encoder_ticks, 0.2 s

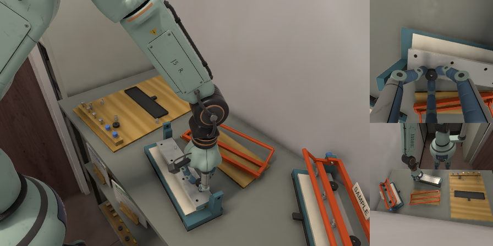R joints 26 32 111 3 33 -89, 407 -211 68, -1 -1 -100, 51 86 -1, 23, tips 0 -18 147, 16 9 147, -19 11 147. Torso joints 304. Base. Camera 97 -504 614, 50 59 -63, 77 -63 3
2348,2407,3307,2088,2423,1040,23,0,-18,147,16,9,147,-19,11,147,304,0,0,2048

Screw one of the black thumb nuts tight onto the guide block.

2348,2408,3306,2088,2423,1040,7,0,-14,144,10,5,143,-11,6,143,304,0,0,2048
